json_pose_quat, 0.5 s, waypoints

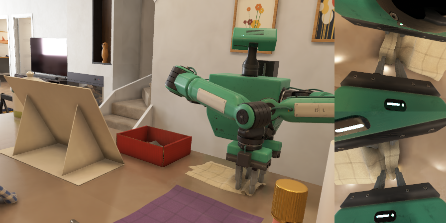R 598 207 934, -4 0 -100, 1 100 0, 28. L 515 207 935, 22 0 -98, -1 -100 0, 28. Base. Camera 1329 427 1286, -81 -55 -20, -57 82 6
{"right": {"position": [0.598, 0.207, 0.934], "rotation": [0.021, -0.007, -1.000, 0.002], "gripper": 0.028}, "left": {"position": [0.515, 0.207, 0.935], "rotation": [0.001, 0.994, -0.007, 0.111], "gripper": 0.028}, "base": [0.000, 0.000, 0.000]}

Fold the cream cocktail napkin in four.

{"right": {"position": [0.597, 0.211, 0.932], "gripper": 0.032}, "left": {"position": [0.516, 0.212, 0.932], "rotation": [0.002, 0.994, -0.007, 0.110], "gripper": 0.032}}
